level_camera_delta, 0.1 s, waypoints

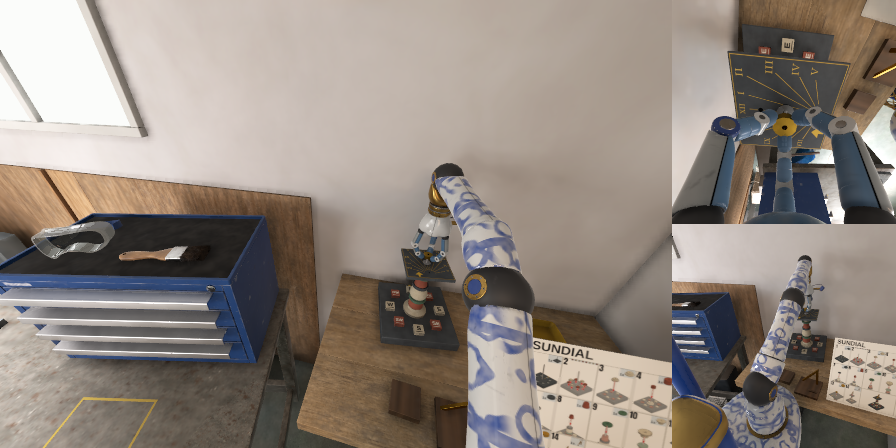R 290 474 577, 2 100 0, -51 1 -86, 21, tips 0 -17 146, 16 10 145, -17 11 146. Base. Camera 772, 0 53 85, 100 0 0

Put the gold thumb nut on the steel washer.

R500500500500500500486t500515493i483490491m518490490 B500500500
